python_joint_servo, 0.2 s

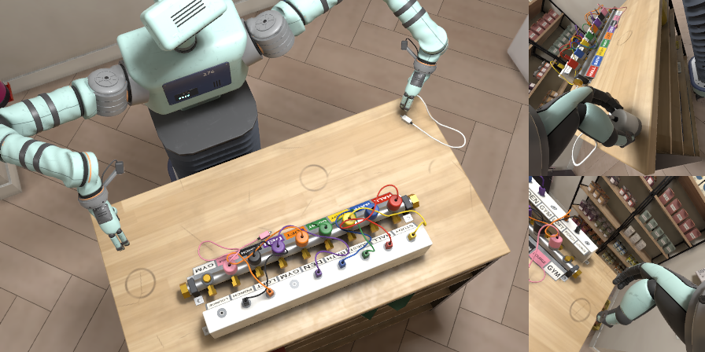R joints 104 101 -72 123 -115 87 -157, 442 -308 276, 0 0 -100, 100 0 0, 53, tips 13 6 104, 20 72 105, 6 72 105. L joints 108 127 -136 89 165 -66 -75, 275 586 37, 0 0 -100, -72 69 0, 38, tips 13 -12 105, 20 -63 105, 6 -64 105. Torso joints 255. Base. Camera 974 -88 1572, -38 11 -92, 37 93 -4
right.servo_j([1.820, 1.765, -1.261, 2.138, -2.003, 1.522, -2.737])
right.gripper.move(0.053)
right.move_thumb(0.013, 0.006, 0.104)
right.move_index(0.020, 0.072, 0.105)
right.move_middle(0.006, 0.072, 0.105)
left.servo_j([1.883, 2.223, -2.366, 1.552, 2.883, -1.145, -1.314])
left.gripper.move(0.038)
left.move_thumb(0.013, -0.012, 0.105)
left.move_index(0.020, -0.063, 0.105)
left.move_middle(0.006, -0.064, 0.105)
torso.move(0.255)
base.move(0.000, 0.000, 0.000)

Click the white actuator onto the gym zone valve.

left.servo_j([1.888, 2.227, -2.371, 1.556, 2.876, -1.142, -1.315])
left.gripper.move(0.030)
left.move_thumb(0.013, -0.016, 0.105)
left.move_index(0.020, -0.058, 0.105)
left.move_middle(0.006, -0.059, 0.105)
